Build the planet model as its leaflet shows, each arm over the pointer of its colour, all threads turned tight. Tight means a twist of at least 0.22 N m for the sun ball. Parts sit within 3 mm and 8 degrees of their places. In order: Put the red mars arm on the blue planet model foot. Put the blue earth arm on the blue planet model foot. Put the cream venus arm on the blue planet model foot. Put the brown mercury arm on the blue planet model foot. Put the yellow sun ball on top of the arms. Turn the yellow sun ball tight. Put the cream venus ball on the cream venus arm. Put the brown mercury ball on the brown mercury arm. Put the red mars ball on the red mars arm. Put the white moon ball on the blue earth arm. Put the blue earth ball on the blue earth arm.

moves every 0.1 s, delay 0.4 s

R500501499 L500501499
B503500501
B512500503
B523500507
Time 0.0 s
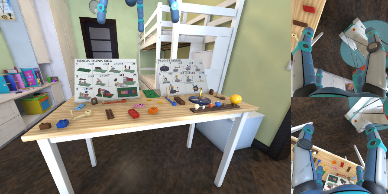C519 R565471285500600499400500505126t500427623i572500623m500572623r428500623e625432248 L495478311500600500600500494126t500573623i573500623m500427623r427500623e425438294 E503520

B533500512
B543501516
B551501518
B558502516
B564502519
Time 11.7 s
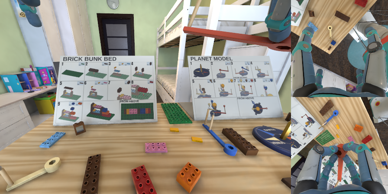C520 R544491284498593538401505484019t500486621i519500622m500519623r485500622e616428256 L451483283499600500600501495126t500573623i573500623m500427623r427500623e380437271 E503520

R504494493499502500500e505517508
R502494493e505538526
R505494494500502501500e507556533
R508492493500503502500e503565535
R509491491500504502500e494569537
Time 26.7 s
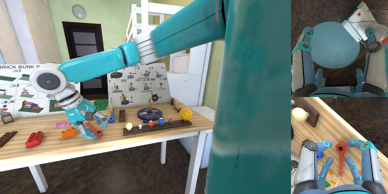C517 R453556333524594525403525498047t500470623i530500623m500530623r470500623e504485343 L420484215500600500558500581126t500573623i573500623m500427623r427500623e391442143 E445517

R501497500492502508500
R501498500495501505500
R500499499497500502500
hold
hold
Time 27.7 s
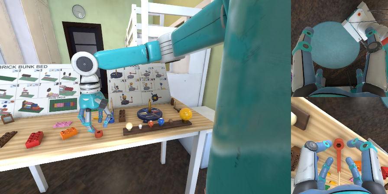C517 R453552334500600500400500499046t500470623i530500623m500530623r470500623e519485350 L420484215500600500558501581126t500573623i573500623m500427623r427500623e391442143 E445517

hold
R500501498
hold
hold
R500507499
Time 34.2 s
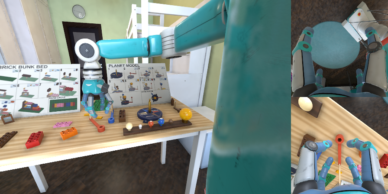C517 R453543343500600500400500501046t500470623i530500623m500529623r470500623e521481351 L420484214500600500558501581126t500573623i573500623m500427623r427500623e391442143 E445517

R499526499
R500519498e507507501
R500515499
R500514498
R500513498
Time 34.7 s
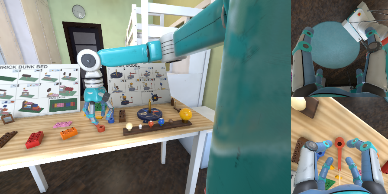C517 R452553343500600500400500501046t500470623i530500623m500529623r470500623e520487350 L420484214500600500558501581126t500573623i573500623m500427623r427500623e391442143 E445517

R499510499
R500506499
hold
hold
hold
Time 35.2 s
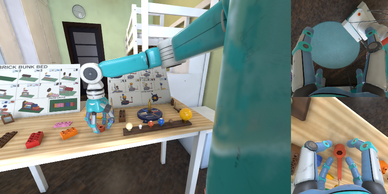C517 R452561343500600500400500501046t500470623i530500623m500529623r470500623e520489349 L420484214500600500558501581126t500573623i573500623m500427623r427500623e391442143 E445517

Rt500505500i495500500m500495500r506500500
hold
Rt500505500i495500500m500495500r506500500
Rt500505500i495500500m500494500r506500500
Rt500505500i495500500m500494500r506500500
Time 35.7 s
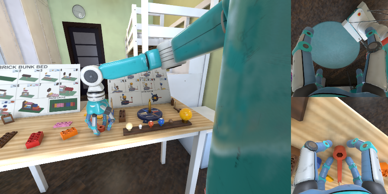C517 R453562343500600500400500501044t500471623i529500623m500529623r471500623e520490349 L420484214500600500558501581126t500573623i573500623m500427623r427500623e391442143 E445517

Rt500505500i495500500m500494500r506500500
Rt500505500i495500500m500494500r506500500
Rt500503500i495500500m500496500
Rt500503498i495500498m500495497r506500497
Rt500508496i488500494m500487493r513500493
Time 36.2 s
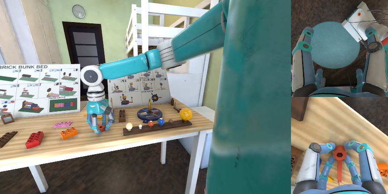C517 R453562343500600500400500501027t500479623i521500623m500520624r480500624e520490349 L420484214500600500558501581126t500573623i573500623m500427623r427500623e391442143 E445517

Rt500513493i481500490m500480489r520500489
Rt500514493i480500489m500480489r521500488
R499497498i481500490r520500489
R499491498t500513494
R499481499
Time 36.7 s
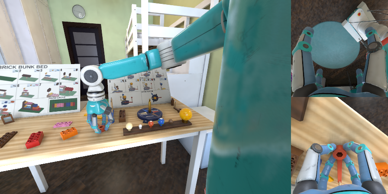C517 R453562343500600500400500501024t500481623i519500623m500518623r482500623e520490349 L420484214500600500558501581126t500573623i573500623m500427623r427500623e391442143 E445517

R500472499
R504464499500503499500
R510459500500509499500
R518461501500518500500
R528469503500528500500e539479508
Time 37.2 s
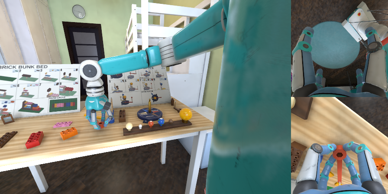C517 R452554343499600500400499501023t500482623i519500623m500518623r482500623e520486350 L420484214500600500558501581126t500573623i573500623m500427623r427500623e391442143 E445517

R534476507500535500500
R535481512499536500500
R534485518499536500500
R532489523500536500500
R532491526500537500500
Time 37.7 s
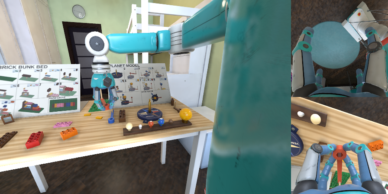C517 R464535345500600501408500540023t500482623i519500623m500518623r482500623e533475353 L420484214500600500558500581126t500573623i573500623m500427623r427500623e391442143 E445517

R532492528500537500500
R532491529500536500500
R532491529500536500500
R531492528500536500500
R531492528500536500500
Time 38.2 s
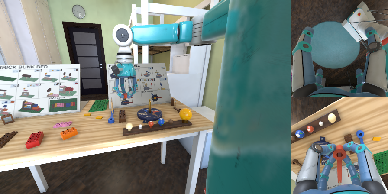C517 R482529359500600500455500589023t500482623i519500623m500518623r482500623e552468352 L420484214500600500558501581126t500573623i573500623m500427623r427500623e391442143 E445517

R528496525500535500500
R524503520500535499500
R516509514501529499500
R507513506501520500500
R502511500500512500500
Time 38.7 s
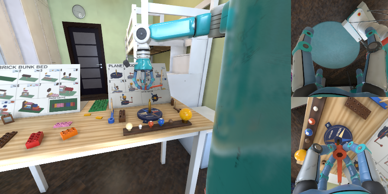C517 R499525375500600500521500598023t500482623i519500623m500518623r482500623e565463348 L420484214500600500558501581126t500573623i573500623m500427623r427500623e391442143 E445517

R500506498
hold
hold
hold
hold
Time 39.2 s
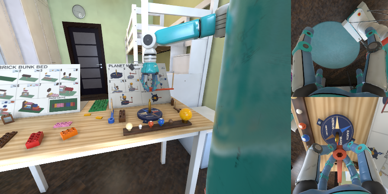C517 R504529379501600500553499585023t500482623i519500623m500518623r482500623e567463348 L420484214500600500558501581126t500573623i573500623m500427623r427500623e391442143 E445517

hold
R498500497
hold
hold
hold
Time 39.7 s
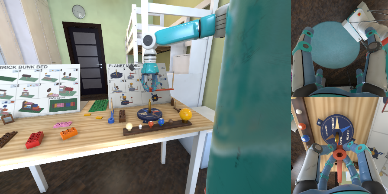C517 R504530379501600500553499585023t500482623i519500623m500518623r482500623e567463348 L420484214500600500558501581126t500573623i573500623m500427623r427500623e391442143 E445517

R500508496e500500500
R500515494
R499518493499500499500
R500519494
R500517496
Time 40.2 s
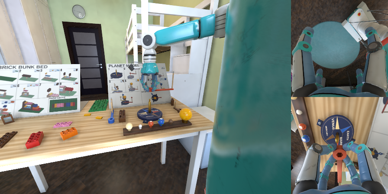C517 R504531378501600500552499585023t500482623i519500623m500518623r482500623e567463348 L420484214500600500558501581126t500573623i573500623m500427623r427500623e391442143 E445517

R500515497m500481491
R500514497
R499514498
R499517498
R499520498
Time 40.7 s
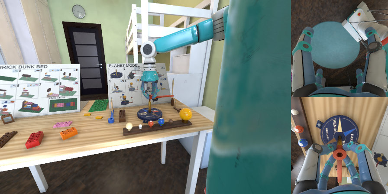C517 R504540377502600499552500585023t500482623i519500623m500518623r482500623e566465349 L420484214500600500558501581126t500573623i573500623m500427623r427500623e391442143 E445517

R500522498
R500524497
R500522497
R500519498
R500514498
